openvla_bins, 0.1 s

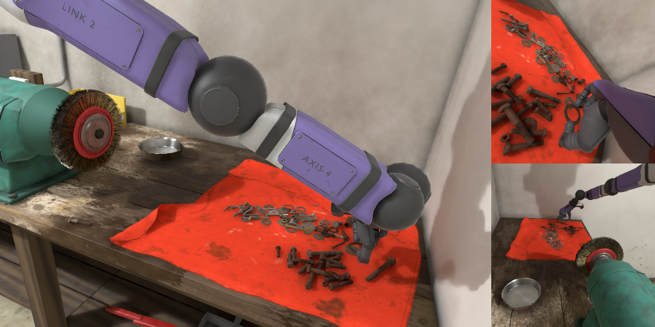R 232 179 686, -1 92 39, 14 -39 91, 13, tips 17 24 104, 17 72 106, 7 32 77, -8 29 69, -17 30 61. Base. Camera 467, 8 -91 -41

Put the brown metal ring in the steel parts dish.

129 121 125 128 128 128 0 128 128 128 128 128 128 128 128 128 128 128 128 128 128 128 128 128 128
